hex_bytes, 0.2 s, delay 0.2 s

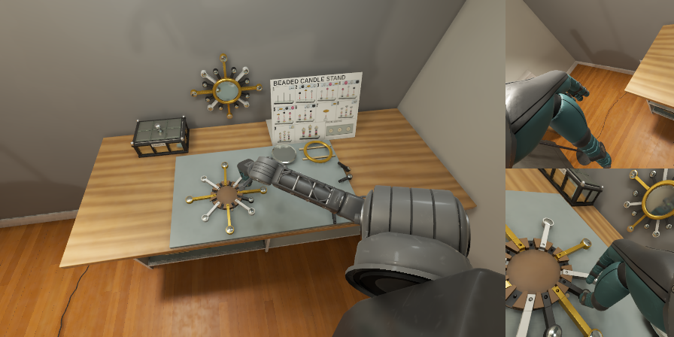R -28 753 490, 0 100 3, -49 -2 87, 9, tips 15 30 124, 15 64 126, 6 44 74, -10 40 66. L -404 373 -37, 0 100 0, 93 0 -38, 96, tips 15 12 123, 21 -106 124, 4 -106 125, -13 -107 122. Base. Head -68 54. Camera 815, 0 81 59, 100 0 0

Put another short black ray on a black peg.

5F26BD7DF8227FFB1FE4B800800800800800800800800800800800800800800800800800800000800800800800800800800800800800800800800800800800800
